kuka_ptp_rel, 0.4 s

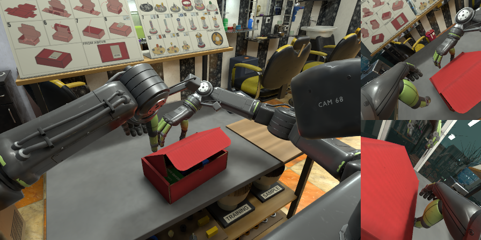R joints 87 19 -72 53 127 -75 -62, 569 -8 931, -6 33 -94, -5 94 33, 67, tips 15 6 125, 21 88 125, 4 88 125, -13 88 122, -27 90 109. L joints 126 45 -88 118 85 -85 75, 439 116 1070, 12 -10 -99, -99 3 -12, 60, tips 15 -9 124, 21 -84 126, 3 -84 125, -12 -84 122, -27 -83 111. Torso joints 281. Base. Camera 11 252 1366, 77 -41 -49, -49 -87 -3

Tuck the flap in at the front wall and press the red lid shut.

R: PTP_REL {A1 -0.03, A2 0.10, A3 0.01, A4 0.05, A5 0.01, A6 -0.03, A7 -0.04}
R: GRIP(66.6)
L: PTP_REL {A1 3.17, A2 -17.09, A3 -3.17, A4 -10.28, A5 2.47, A6 -8.24, A7 10.63}
L: GRIP(59.7)
